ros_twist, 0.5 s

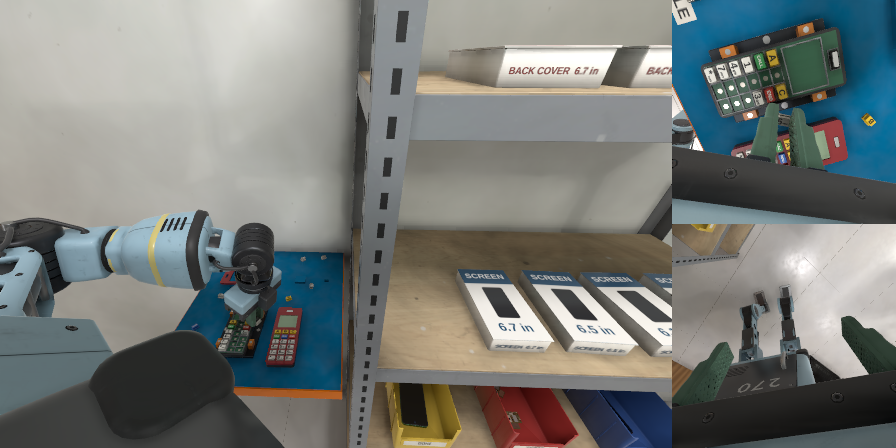R 264 -141 357, 0 0 -100, 0 -100 0, 110. L 351 449 59, -3 20 -98, 99 16 1, 13. Base. Head 39 32. Camera 151 57 547, 66 54 -52, 63 -78 0

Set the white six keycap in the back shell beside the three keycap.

right_twist: {linear: {x: 0.000, y: 0.000, z: 0.000}, angular: {x: 0.00, y: 0.00, z: 0.00}}
right_gripper: {position: 0.110}
left_twist: {linear: {x: -0.060, y: 0.001, z: 0.000}, angular: {x: 0.00, y: 0.00, z: -1.75}}
left_gripper: {position: 0.010}
cmd_vel: {linear: {x: 0.000, y: 0.000}, angular: {z: 0.000}}
head: {pan: 0.00, tilt: 0.00}
